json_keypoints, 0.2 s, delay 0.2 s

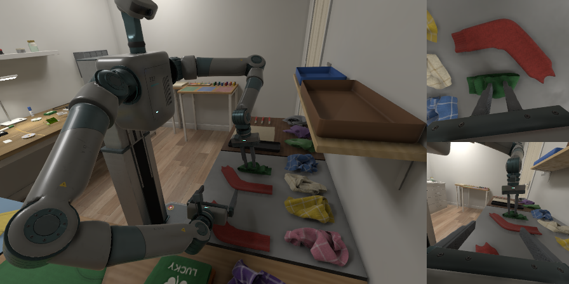R 409 -172 832, 0 98 -21, 100 0 0, 127. L 501 103 790, 19 0 -98, -98 3 -19, 30. Camera 591 -769 1377, -27 85 -46, 96 28 -5
{"right": {"points": [409.6, -289.9, 856.7, 335.9, -172.6, 831.7, 482.9, -172.2, 832.2]}, "left": {"points": [478.7, 103.6, 908.0, 476.6, 104.2, 785.4, 525.7, 102.7, 794.8]}}

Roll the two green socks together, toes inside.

{"right": {"points": [409.7, -290.0, 856.7, 335.9, -172.8, 831.6, 483.0, -172.4, 832.1]}, "left": {"points": [482.9, 103.3, 904.5, 476.5, 104.2, 782.0, 526.0, 102.7, 789.7]}}
